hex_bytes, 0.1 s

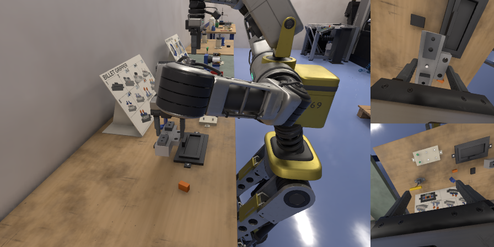R 47 169 983, 0 100 0, -20 0 -98, 110. L -51 382 632, 0 100 0, 99 0 -17, 71. Base. Camera 507, 0 48 88, 100 0 0

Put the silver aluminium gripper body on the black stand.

8008008008008008000008E38A87FC80080080072C800800800
